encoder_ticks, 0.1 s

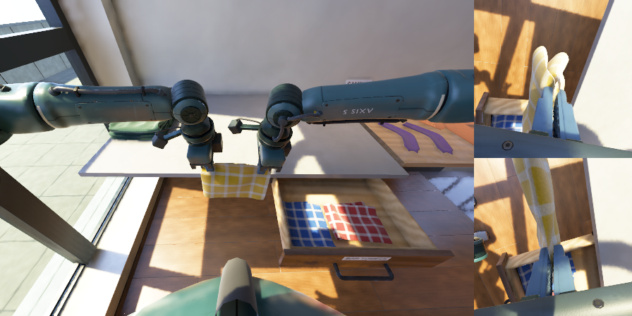R joints 106 29 -106 107 -91 70 -12, 465 -67 990, 23 9 -97, 97 -1 23, 4. L joints 100 30 -98 106 85 -78 -14, 470 73 995, 23 -6 -97, 97 0 23, 4. Torso joints 401. Base. Head 0 41. Camera 113 0 1337, 75 0 -66, 0 -100 0
3253,2382,842,3265,1013,2846,1906,4,3187,2392,930,3254,3016,1159,1894,4,401,0,0,2048,2047,2518

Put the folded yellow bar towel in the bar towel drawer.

3254,2383,842,3267,1013,2846,1906,0,3187,2392,931,3255,3016,1158,1896,1,401,1,-3,2048,2047,2519
